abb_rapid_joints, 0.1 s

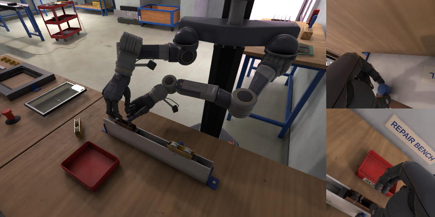R joints 62 97 -64 91 73 -88 39, 542 -330 162, 0 0 -100, 98 -21 0, 27, tips 16 28 124, 23 69 125, 6 70 125, -10 40 65, -21 39 58. L joints -30 78 -83 63 16 -55 -59, 505 -337 82, 97 -24 4, 14 69 71, 9, tips 15 -30 124, 15 -65 126, 6 -44 74, -10 -40 66, -21 -39 60. Torso joints 417. Base. Camera 934 -25 575, -71 -27 -65, -33 94 -2
T_ROB_R: MoveAbsJ [61.5,96.9,-64.1,90.6,73.0,-87.5,39.1], vmax, fine, tool0;
T_ROB_R: g_MoveTo 26.9;
T_ROB_R: Set_thumb [15.7,27.6,123.5];
T_ROB_R: Set_index [23.2,69.2,124.9];
T_ROB_R: Set_middle [5.9,69.9,124.7];
T_ROB_R: Set_ring [-9.8,40.2,64.8];
T_ROB_R: Set_little [-21.4,39.1,58.5];
T_ROB_L: MoveAbsJ [-29.5,78.3,-82.5,63.4,15.7,-54.9,-59.1], vmax, fine, tool0;
T_ROB_L: g_MoveTo 8.6;
T_ROB_L: Set_thumb [15.0,-30.5,124.4];
T_ROB_L: Set_index [15.3,-64.7,125.9];
T_ROB_L: Set_middle [6.3,-43.5,74.3];
T_ROB_L: Set_ring [-9.8,-40.1,65.9];
T_ROB_L: Set_little [-21.3,-39.0,59.7];
Set_torso [416.7];
Set_base [0.0,0.0,0.0];

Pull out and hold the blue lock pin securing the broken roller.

T_ROB_R: g_MoveTo 32.3;
T_ROB_R: Set_thumb [14.8,22.1,124.3];
T_ROB_R: Set_index [24.1,71.1,125.8];
T_ROB_R: Set_middle [5.9,71.8,125.6];
T_ROB_R: Set_ring [-9.9,40.3,65.0];
T_ROB_R: Set_little [-21.4,39.1,59.5];
T_ROB_L: g_MoveTo 0.0;
T_ROB_L: Set_thumb [15.5,-37.5,122.4];
T_ROB_L: Set_index [16.2,-55.8,122.9];
T_ROB_L: Set_middle [6.3,-43.5,73.4];
T_ROB_L: Set_ring [-9.9,-40.1,66.0];
T_ROB_L: Set_little [-21.1,-39.0,59.7];
Set_base [-0.1,0.1,0.0];
